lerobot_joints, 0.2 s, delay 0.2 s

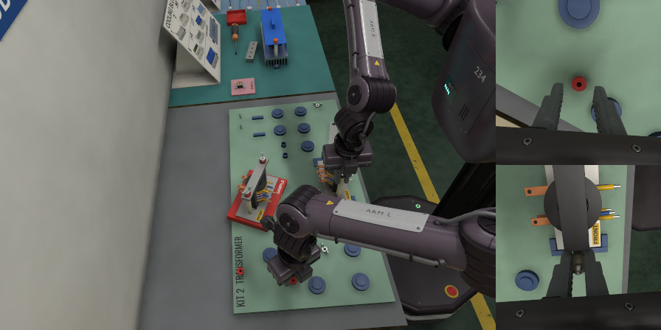R joints 117 0 -114 103 -61 21 102, 384 58 885, 0 0 -100, -100 -1 0, 12. L joints 108 42 -127 86 -67 15 -107, 539 290 834, 0 0 -100, -86 -50 0, 33. Torso joints 658. Base. Camera 587 587 1659, 4 -61 -79, -100 4 -9
{"right_j1.pos": 116.9, "right_j2.pos": 0.1, "right_j3.pos": -113.6, "right_j4.pos": 103.0, "right_j5.pos": -61.4, "right_j6.pos": 21.1, "right_j7.pos": 102.0, "right_grip.pos": 11, "left_j1.pos": 108.5, "left_j2.pos": 42.3, "left_j3.pos": -126.7, "left_j4.pos": 86.1, "left_j5.pos": -66.7, "left_j6.pos": 14.6, "left_j7.pos": -107.3, "left_grip.pos": 30, "t1.pos": 657.5, "forward.pos": 0.0, "left.pos": 0.0, "turn_left.pos": 0.0}

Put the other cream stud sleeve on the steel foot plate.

{"right_j1.pos": 114.9, "right_j2.pos": -0.6, "right_j3.pos": -114.9, "right_j4.pos": 102.3, "right_j5.pos": -60.5, "right_j6.pos": 19.2, "right_j7.pos": 101.8, "right_grip.pos": 6, "left_j1.pos": 108.4, "left_j2.pos": 42.3, "left_j3.pos": -126.7, "left_j4.pos": 86.1, "left_j5.pos": -66.7, "left_j6.pos": 14.6, "left_j7.pos": -107.3, "left_grip.pos": 30, "t1.pos": 657.5, "forward.pos": 0.0, "left.pos": 0.0, "turn_left.pos": 0.0}
